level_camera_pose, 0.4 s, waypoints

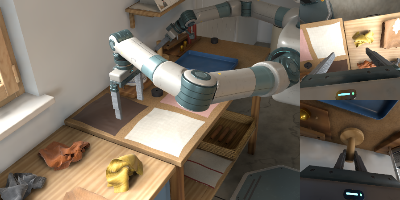R -16 894 1945, -64 71 29, -41 0 -91, 31. L -130 763 1157, 0 100 0, -53 0 -85, 128. Base. Camera 990, -4 54 84, 100 7 0
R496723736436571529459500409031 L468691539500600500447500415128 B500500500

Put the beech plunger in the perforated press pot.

R507706709436571529459500409022
